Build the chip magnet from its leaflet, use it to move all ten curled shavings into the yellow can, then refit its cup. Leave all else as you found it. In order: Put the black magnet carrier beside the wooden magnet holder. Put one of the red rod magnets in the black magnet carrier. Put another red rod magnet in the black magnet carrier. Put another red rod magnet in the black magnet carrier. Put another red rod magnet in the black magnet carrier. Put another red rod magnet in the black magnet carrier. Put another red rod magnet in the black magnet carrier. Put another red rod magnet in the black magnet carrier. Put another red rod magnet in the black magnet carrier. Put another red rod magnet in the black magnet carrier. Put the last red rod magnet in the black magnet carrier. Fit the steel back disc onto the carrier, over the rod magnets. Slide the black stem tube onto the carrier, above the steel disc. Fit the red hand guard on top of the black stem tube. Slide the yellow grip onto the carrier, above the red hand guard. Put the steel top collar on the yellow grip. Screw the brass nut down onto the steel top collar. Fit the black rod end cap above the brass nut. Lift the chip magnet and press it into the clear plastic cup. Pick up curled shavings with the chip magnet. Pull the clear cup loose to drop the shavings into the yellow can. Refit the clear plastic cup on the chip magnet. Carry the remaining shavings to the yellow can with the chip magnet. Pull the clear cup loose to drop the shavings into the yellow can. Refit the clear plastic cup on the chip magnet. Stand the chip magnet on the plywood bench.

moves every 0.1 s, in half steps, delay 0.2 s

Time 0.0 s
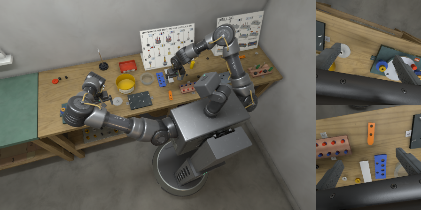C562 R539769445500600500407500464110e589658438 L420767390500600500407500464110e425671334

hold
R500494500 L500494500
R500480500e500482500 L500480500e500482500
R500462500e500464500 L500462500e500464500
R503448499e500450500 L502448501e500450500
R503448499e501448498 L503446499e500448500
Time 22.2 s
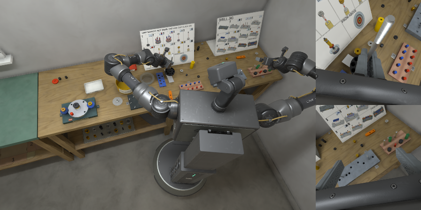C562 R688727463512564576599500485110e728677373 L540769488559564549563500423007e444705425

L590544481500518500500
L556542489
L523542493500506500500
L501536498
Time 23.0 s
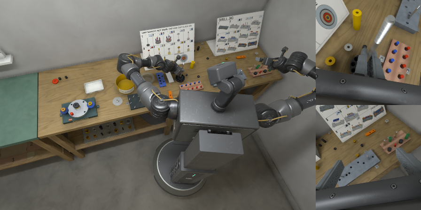C562 R688727463512564576599500485110e728677373 L560784484565564540552500414007e459716437

hold
hold
L500500500500500500518
L500500500
hold
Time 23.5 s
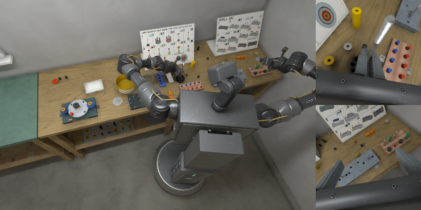C562 R688727463512564576599500485110e728677373 L561786484565564540552500414007e459718437

hold
R496502501500500500496 L496500499500500500508
R476512503500494500500 L481500488
R452526506500486500492 L463500478500500500507
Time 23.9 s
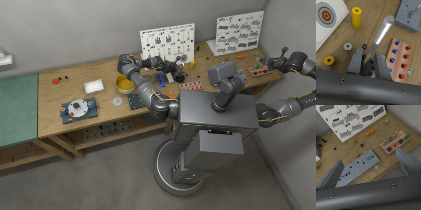C562 R688727463512564576599500485110e728677373 L561786484565564540552500414025e459718437

R424542509500478500500 L454496473e459488472
R404554511500474500493 L457490476499500502500
R391562511500470500500 L470476482492500512500
R391564513500470500493e472510573 L483466488484500524500
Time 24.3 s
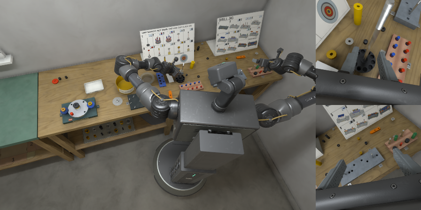C562 R681731464506564576600500492099e727677377 L555785480565564540552500415040e454717433

R391564511499468502500e471516571 L495452496481500534500
R393564512499468502492e468524574 L501448498480500536500
R392562509500468500500e469534572 L500442500478500535500
R389562511500470500493e466542573 L497442501478500535500
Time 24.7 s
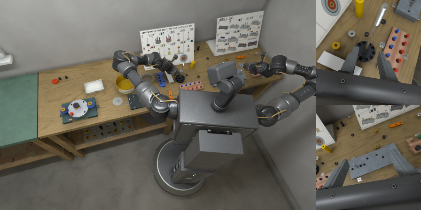C562 R660743466491564576599500512085e721678391 L551780478557575534552500414040e456706435

R390562509500470500500e462550572 L497442501478500537500
R391562507501470503493e462556567 L499442502478500537500
R393562499501468503500 L507446504478500537500
R396562492500468500493 L515454507480498538500
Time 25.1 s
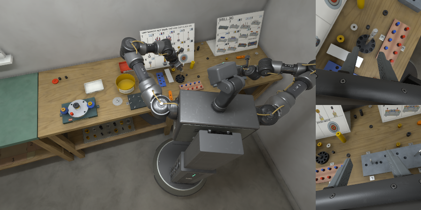C562 R639755468476565573595500531070e714685406 L551769478538589523551500414040e469688442

R394562483500468500500 L525462514480498536500
R392562476500468500493 L532470519480500536500
R396562471501470503500e455572542 L532480519482500530500
R397562467502470501493 L529486516486500523500
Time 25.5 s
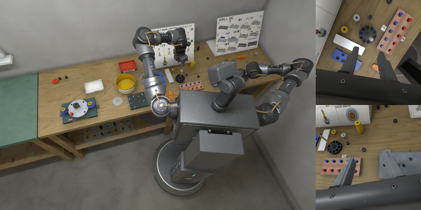C562 R619767467462565566587500550056e705697418 L553760479516598510552500415040e489675446

R396564464500470500500 L516492509
R394562464500468500493 L505496504498500506500
R393562466500468500500
R396562464500470500493e436570528 L498500499500500500500
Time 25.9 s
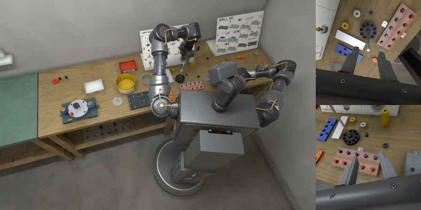C562 R599779461450564558575500566042e695710427 L558757482500600500552500415040e509671447

R398562465500470500500e428562527
R402560464500470500496e428558523
R413550470500474500500e436548517
R432540476499480502500e448538511 L498500499
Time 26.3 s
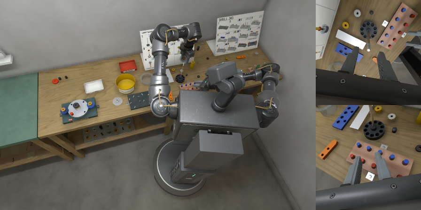C562 R579791454439565546560500580028e683724432 L558757482500600500552500415040e510671447

R463522486e468518507
R485510493500494500500e489508503
hold
hold
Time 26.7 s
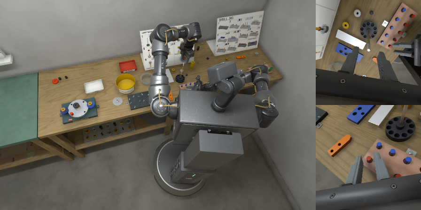C562 R565800449433564537549501587024e672731435 L558757482500600500552500415040e510671447

hold
L500514500500500500495
L502528501500500500486
L502538501
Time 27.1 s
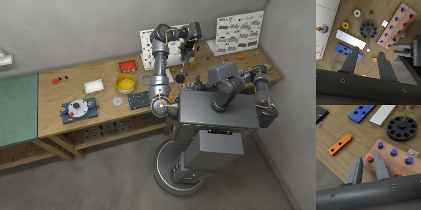C562 R565800449433565536548500588024e672732435 L558757482500600500552500415040e510671447

L502536501500500500484
L500536500
L500532500
L498522499
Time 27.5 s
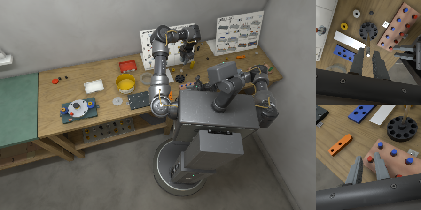C562 R565800449433565536548500588024e672732435 L558763483500600500552500415018e510675448

L500508500
hold
L501500498500500500482
hold
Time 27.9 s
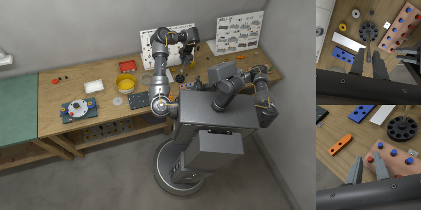C562 R565800449433565536548500588024e672731435 L558767483500600500552500415018e510678449

L500500500
hold
hold
hold
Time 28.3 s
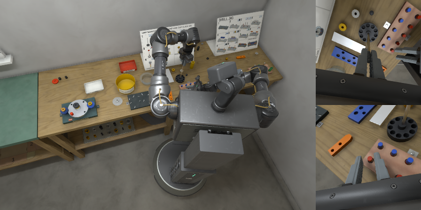C562 R565800449433565536548500588024e672731435 L558767482500600500552500415007e510678449

hold
L500498500
L500496500
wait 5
L501496498
hold
hold
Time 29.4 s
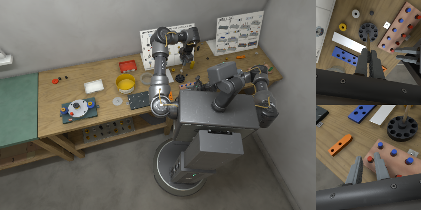C562 R565800449433565536548500588024e672731435 L558767483500600500552500415006e510678449

hold
R492506506
R484514510500500500497
R482518509
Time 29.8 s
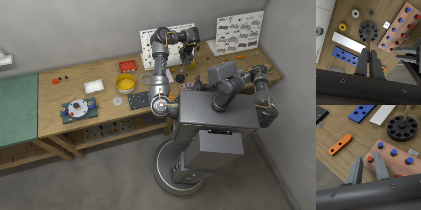C562 R565800449433565536548500588024e672731435 L558767482500600500552500415006e510678449

R487518506
R495516503
R500516500
hold
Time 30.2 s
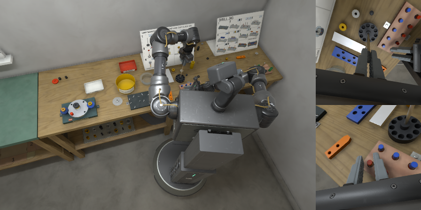C562 R562803451433565536548500588021e669734435 L558767482500600500552500415006e510678449

R500504500
R498500499500500500497
hold
hold
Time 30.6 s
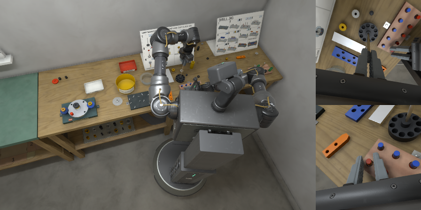C562 R562805451433565536548500588021e669735435 L558767482500600500552500415006e510678449

R501500498500500500489
hold
hold
hold
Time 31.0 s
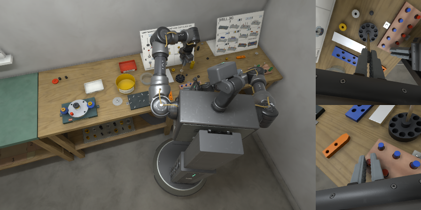C562 R562805451433565536548500588011e669735435 L558767482500600500552500415006e510678449

R500488500500500500497
R500476500
R500460500e503468509
R501456504e503460511
R507458523e507456511
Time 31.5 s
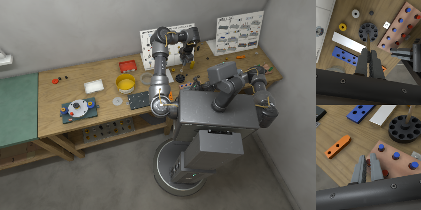C562 R562802451433565536548500588010e669734435 L558767482500600500552500415006e510678449

R516470549e513462506
R525482578e516468503
R532494596e515476500
R533500605e513480500
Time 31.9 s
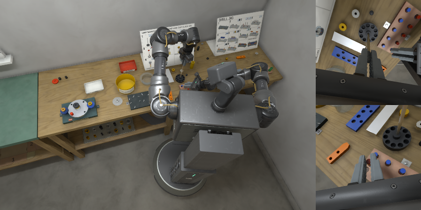C562 R564795457433565536548500588010e670727437 L558767482500600500552500415006e510678449

R534506603501502503500e502492501
R526508588
R521510566
R511506537
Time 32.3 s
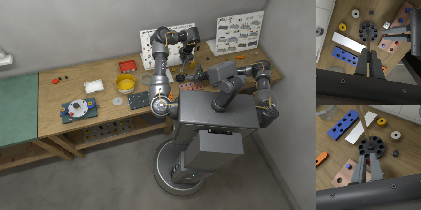C562 R570796476433564537548500588010e672723437 L558766482500600500552500415006e510677449

R506502514
hold
hold
hold
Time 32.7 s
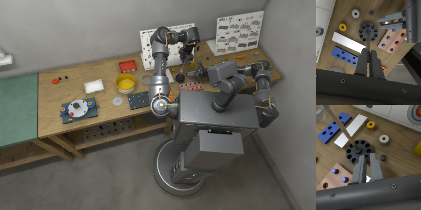C562 R572797483433564537549500587010e672723437 L558767482500600500552500415006e510678449

hold
R480502510
R460504521
R445504527
R450506524
R468510515
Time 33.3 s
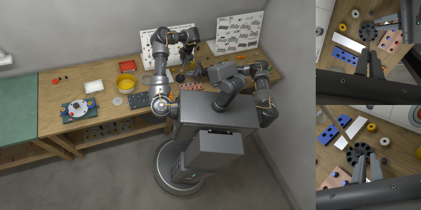C562 R569797485432564537549500587010e668724438 L559766482500600500552500415006e510677449

R487512506
R499512502
R500512500
R500514500
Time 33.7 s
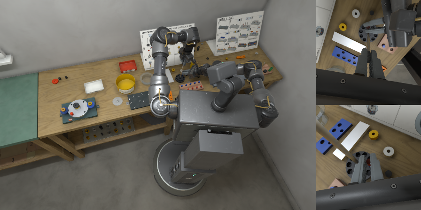C562 R562799489433564537549500587010e661726440 L558767483500600500552500415006e510677449

R500516500
R501516498
R501516498
R501516498
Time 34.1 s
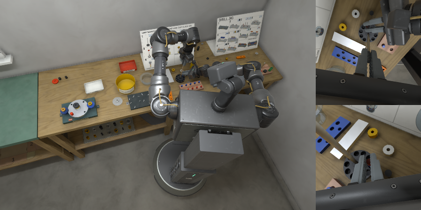C562 R562801489433564537549500587010e660728439 L558767482500600500552500415006e510677449

R500514500
R500510500
R500504500
hold
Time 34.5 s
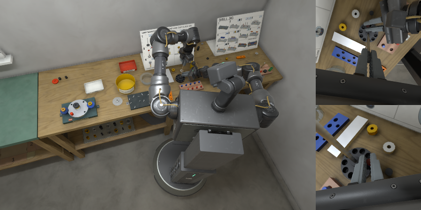C562 R562805489433564537549500587010e659730439 L558767482500600500552500415006e510678449

hold
R500500500500500500506
hold
hold
hold
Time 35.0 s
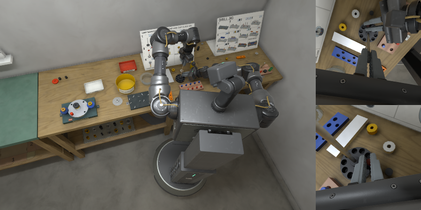C562 R562805489433564537549500587010e659731439 L558767482500600500552500415006e510678449

R501498498
R501490498
R503478499
R511468493
